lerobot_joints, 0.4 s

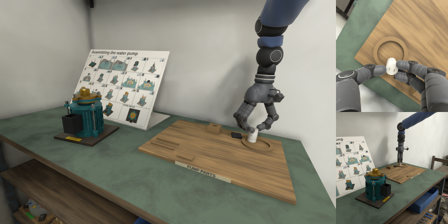R joints 85 57 -118 67 -59 8 -8, 780 -692 61, 0 0 -100, -36 93 0, 20, tips 0 -24 159, 15 18 161, -15 18 160. Torso joints 900. Base. Camera 141 -498 303, 93 20 -30, 22 -97 4
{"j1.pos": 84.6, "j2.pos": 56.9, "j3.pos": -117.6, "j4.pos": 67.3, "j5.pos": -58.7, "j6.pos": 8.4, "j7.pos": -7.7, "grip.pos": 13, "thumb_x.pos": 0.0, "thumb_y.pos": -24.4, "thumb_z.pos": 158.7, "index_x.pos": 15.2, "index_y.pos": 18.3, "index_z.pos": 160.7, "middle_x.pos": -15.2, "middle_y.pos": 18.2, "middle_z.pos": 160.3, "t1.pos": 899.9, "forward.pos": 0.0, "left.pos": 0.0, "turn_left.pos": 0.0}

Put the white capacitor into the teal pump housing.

{"j1.pos": 86.4, "j2.pos": 57.9, "j3.pos": -117.2, "j4.pos": 68.7, "j5.pos": -60.7, "j6.pos": 8.1, "j7.pos": -7.8, "grip.pos": 3, "thumb_x.pos": 0.0, "thumb_y.pos": -20.7, "thumb_z.pos": 156.7, "index_x.pos": 15.2, "index_y.pos": 14.3, "index_z.pos": 158.5, "middle_x.pos": -15.2, "middle_y.pos": 17.0, "middle_z.pos": 159.7, "t1.pos": 899.9, "forward.pos": 0.0, "left.pos": 0.0, "turn_left.pos": 0.0}
